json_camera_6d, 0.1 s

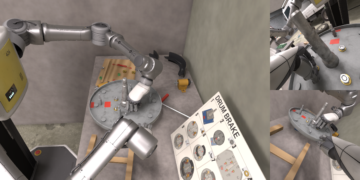R 20 243 829, 0 75 66, 12 -66 74, 39, tips 31 105 101, 29 155 105, 4 166 110, -19 156 105. L -4 95 996, 0 76 65, 66 -49 57, 3, tips 17 -37 121, 19 -64 123, 7 -47 75, -11 -44 66. Base. Camera 804, 0 -76 -65
{"right": {"position": [0.020, 0.243, 0.829], "rotation": [-0.993, -0.081, 0.085, 0.117, -0.657, 0.745], "gripper": 0.039, "thumb": [0.031, 0.105, 0.101], "index": [0.029, 0.155, 0.105], "middle": [0.004, 0.166, 0.110], "ring": [-0.019, 0.156, 0.105]}, "left": {"position": [-0.004, 0.095, 0.996], "rotation": [-0.751, -0.430, 0.502, 0.661, -0.488, 0.570], "gripper": 0.003, "thumb": [0.017, -0.037, 0.121], "index": [0.019, -0.064, 0.123], "middle": [0.007, -0.047, 0.075], "ring": [-0.011, -0.044, 0.066]}, "base": [0.000, 0.000, 0.000]}

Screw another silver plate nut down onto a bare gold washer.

{"right": {"position": [0.020, 0.244, 0.829], "rotation": [-0.993, -0.083, 0.084, 0.117, -0.648, 0.752], "gripper": 0.037, "thumb": [0.031, 0.105, 0.101], "index": [0.029, 0.155, 0.105], "middle": [0.005, 0.163, 0.113], "ring": [-0.019, 0.156, 0.106]}, "left": {"position": [-0.005, 0.106, 1.006], "rotation": [-0.727, -0.451, 0.518, 0.687, -0.472, 0.553], "gripper": 0.000, "thumb": [0.021, -0.069, 0.105], "index": [0.026, -0.035, 0.103], "middle": [0.007, -0.047, 0.072], "ring": [-0.011, -0.045, 0.063]}, "base": [0.000, 0.000, -0.001]}
